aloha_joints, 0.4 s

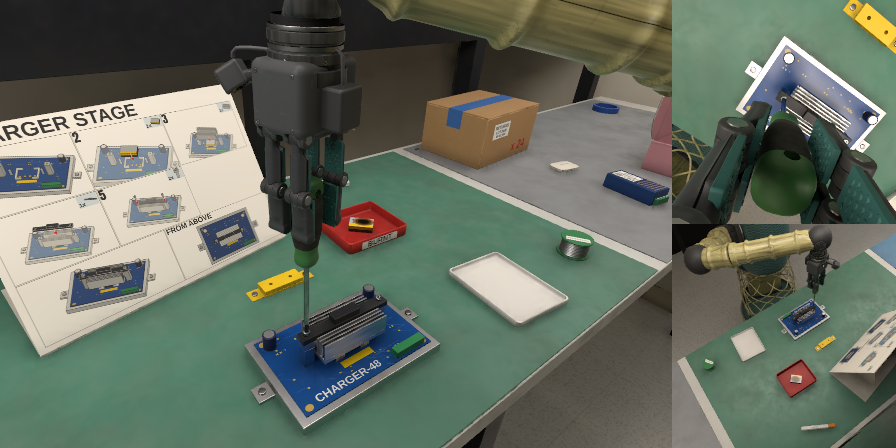R joints 121 22 89 88 -61 -100 -144, 696 43 234, 0 1 -100, 53 -85 -1, 31. Torso joints 470. Base. Camera 341 163 440, 79 -34 -51, -38 -92 3
[2.116, 0.383, 1.548, 1.534, -1.064, -1.752, -2.506, 0.28, 0.470, 0.000, 0.000, 0.000]

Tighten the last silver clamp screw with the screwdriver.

[2.206, 0.375, 1.413, 1.538, -0.987, -1.674, -1.694, 0.20, 0.470, 0.000, 0.000, 0.000]
